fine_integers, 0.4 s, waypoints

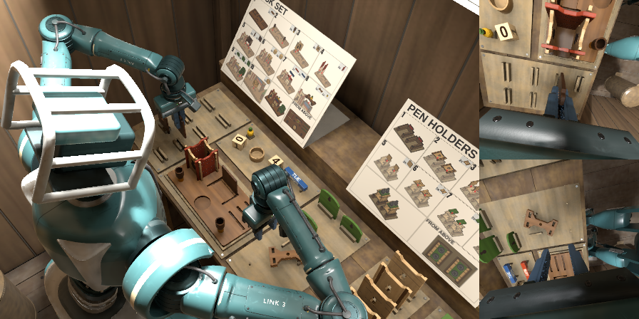R 321 -196 159, 0 0 -100, -100 5 0, 36. L 390 240 134, 1 0 -100, -99 15 -1, 6. Base. Camera -95 -573 1191, 40 45 -80, 74 -67 -1
32136,-19576,15870,21594,-22804,-20,3560,38959,23990,13390,-20438,23781,-111,574,0,0,0

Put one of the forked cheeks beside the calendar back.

32165,-19580,15860,21597,-22808,-23,3560,38443,15333,18643,-13736,28242,-12,0,-17,1,0
